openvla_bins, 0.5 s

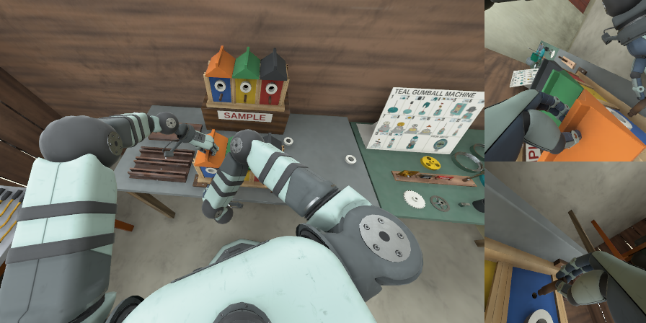R -135 110 736, -10 -73 67, -64 57 52, 4, tips 14 42 101, 20 56 106, 5 61 107, -9 34 55. L -137 -38 662, 3 36 93, -100 -7 6, 17, tips 12 -25 104, 19 -56 105, 6 -54 104, -8 -34 52. Base. Camera 1519, 0 -53 -85

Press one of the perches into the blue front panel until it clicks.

129 121 134 126 110 112 0 128 128 128 128 128 128 128 128 128 128 128 128 128 128 128 128 128 128 8 128 128 128 128 128 128 128 128 128 128 128 128 128 128 128
